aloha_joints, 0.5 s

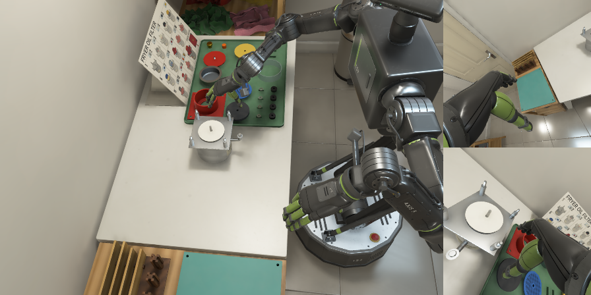R joints 53 34 -61 103 26 -86 65, 540 -145 905, 2 -1 -100, 99 -15 2, 96, tips 15 -12 123, 21 106 124, 4 106 126, -13 107 121, -28 104 102. L joints 7 85 43 107 89 -103 13, 347 477 1218, 0 0 -100, -100 0 0, 96, tips 15 12 123, 21 -106 124, 4 -106 125, -13 -107 122, -28 -104 102. Torso joints 447. Base. Camera 501 878 2087, 4 -57 -82, -99 6 -9
[0.115, 1.475, 0.754, 1.860, 1.555, -1.806, 0.230, 1.00, 0.015, 0.012, 0.123, 0.021, -0.106, 0.124, 0.004, -0.106, 0.125, -0.013, -0.107, 0.122, -0.028, -0.104, 0.102, 0.921, 0.586, -1.061, 1.800, 0.462, -1.503, 1.127, 1.00, 0.015, -0.012, 0.123, 0.021, 0.106, 0.124, 0.004, 0.106, 0.126, -0.013, 0.107, 0.121, -0.028, 0.104, 0.102, 0.447, 0.000, 0.000, 0.000]

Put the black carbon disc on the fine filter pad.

[0.113, 1.477, 0.751, 1.853, 1.554, -1.801, 0.225, 1.00, 0.015, 0.012, 0.123, 0.021, -0.106, 0.124, 0.004, -0.106, 0.125, -0.013, -0.107, 0.122, -0.028, -0.104, 0.102, 0.742, 0.927, -1.107, 1.836, 0.679, -0.915, 0.655, 1.00, 0.015, -0.012, 0.123, 0.021, 0.106, 0.124, 0.004, 0.106, 0.126, -0.013, 0.107, 0.121, -0.028, 0.105, 0.102, 0.446, 0.000, 0.000, 0.000]
